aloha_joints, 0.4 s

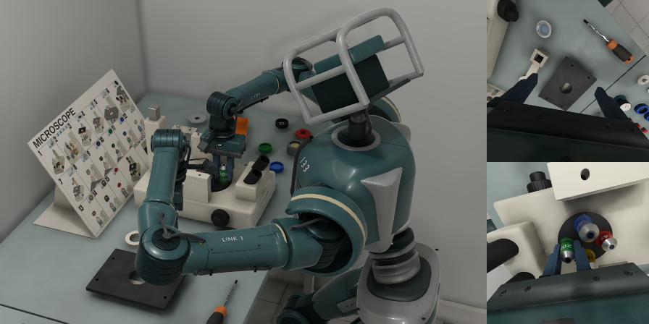R joints 87 45 -82 117 -89 96 160, 396 -159 100, 0 0 -100, 100 2 0, 23. L joints 105 44 -88 115 -75 97 -85, 392 154 180, 1 0 -100, -39 92 0, 110. Torso joints 291. Base. Camera -169 1226 1161, 29 -77 -56, -94 -34 -1
[1.833, 0.768, -1.537, 2.001, -1.316, 1.688, -1.491, 1.00, 1.518, 0.790, -1.434, 2.039, -1.560, 1.675, 2.798, 0.21, 0.291, 0.000, 0.000, 0.000]

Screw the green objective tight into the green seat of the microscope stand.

[1.833, 0.768, -1.537, 2.001, -1.316, 1.688, -1.491, 1.00, 1.517, 0.790, -1.434, 2.037, -1.560, 1.675, 2.799, 0.35, 0.291, 0.000, 0.000, 0.000]
